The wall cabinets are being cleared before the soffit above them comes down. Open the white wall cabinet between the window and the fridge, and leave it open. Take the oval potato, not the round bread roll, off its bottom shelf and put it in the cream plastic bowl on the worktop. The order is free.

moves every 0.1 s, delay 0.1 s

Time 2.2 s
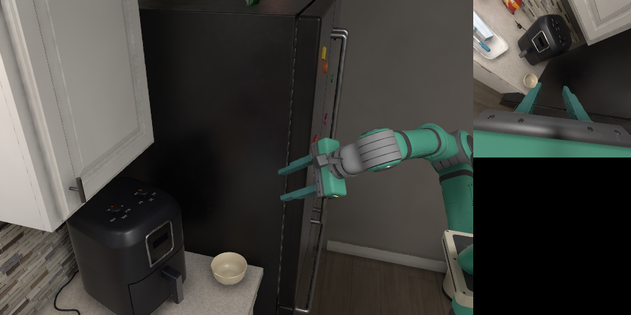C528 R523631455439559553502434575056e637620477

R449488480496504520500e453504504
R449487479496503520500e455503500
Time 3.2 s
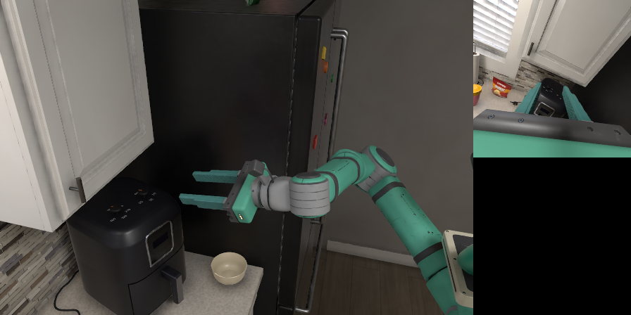C528 R464616430411517542538476590056e586633474

R450488479490494516500
R451487478490493516500e467521490
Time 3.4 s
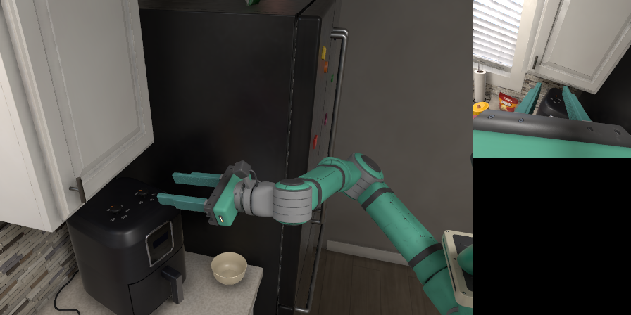C528 R453614425408510537536487593056e577638472

R452488481491493514500e471517489
R455490486493494510500e473516487
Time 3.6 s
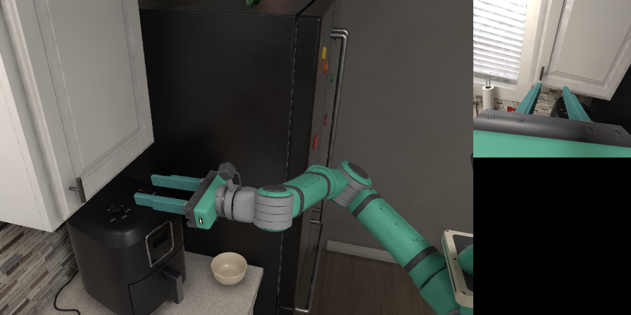C528 R445612422406504533533495594056e570641469

R463494492496496506500e478512489
R474497498499498503500
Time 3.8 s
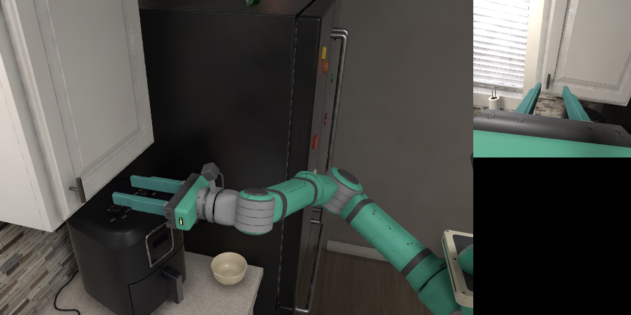C528 R436611420405501530530500595056e565644466

R485498500
R492498501
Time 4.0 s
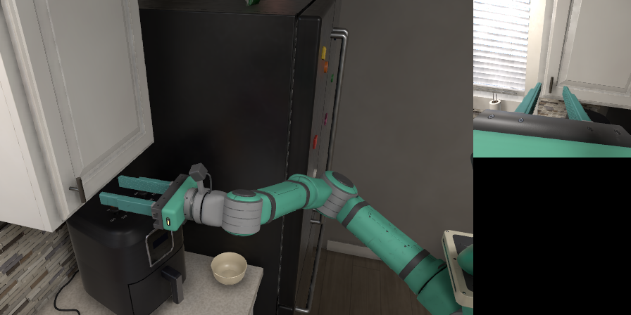C528 R432610420404500530530500596056e563645465

R496499501
hold
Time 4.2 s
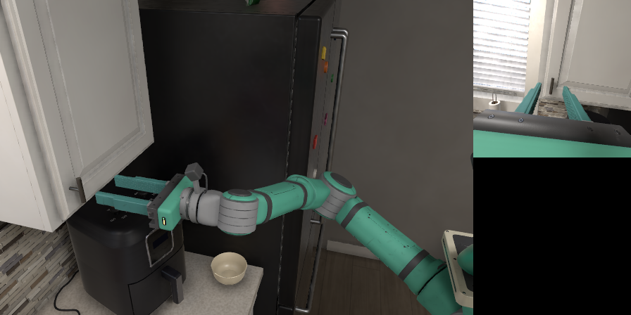C528 R432610420404500530530500596056e562645464

hold
R498499501500500500482
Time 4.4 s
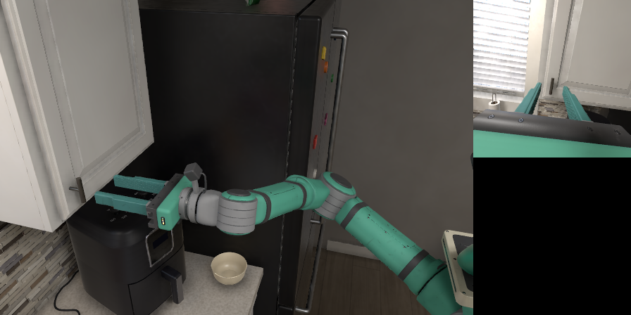C528 R432610420404500530530500596056e562645464

R487498505
R475498508500500500475
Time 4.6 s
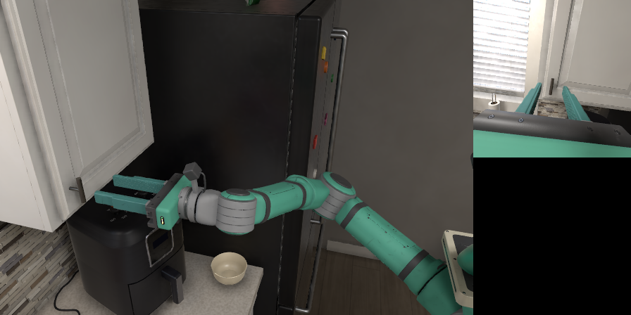C528 R429610421404500529529500596038e561645463

R468498511
R467498511
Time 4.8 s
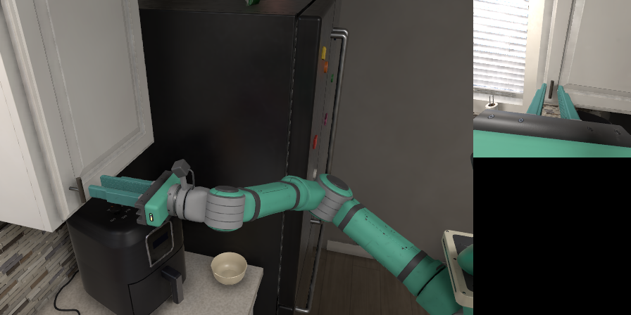C528 R422609423404500530530500596030e558645461

R471499511
R476500508
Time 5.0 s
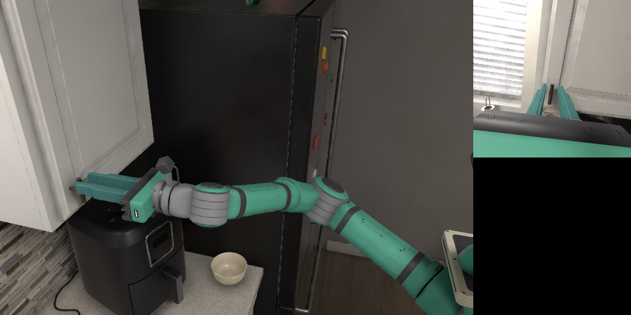C528 R414609426404500530530500596030e555646458

R486500505
R494500502
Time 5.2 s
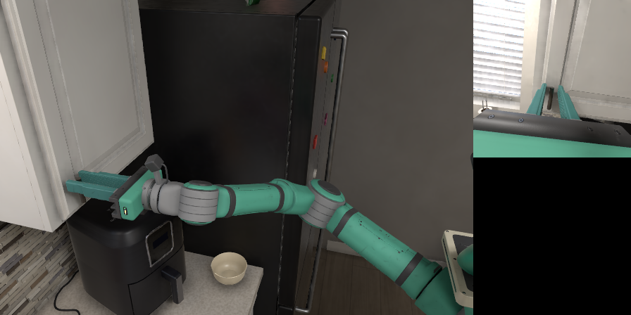C528 R412609427404500530530500596030e553646457

hold
hold
